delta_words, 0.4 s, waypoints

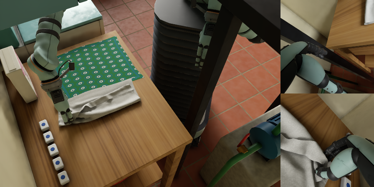R -245 762 431, 0 100 0, 37 0 -93, 25, tips 13 21 104, 18 58 105, 4 58 105. L 207 638 595, 0 100 0, 28 0 96, 81, tips 13 10 103, 18 -89 104, 3 -89 105. Camera 783, 0 83 56, 100 0 0

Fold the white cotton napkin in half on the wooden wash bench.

R right 0 tipaway 0 close 16t501510498i499493499m500495499 L near 1 tipaway 0
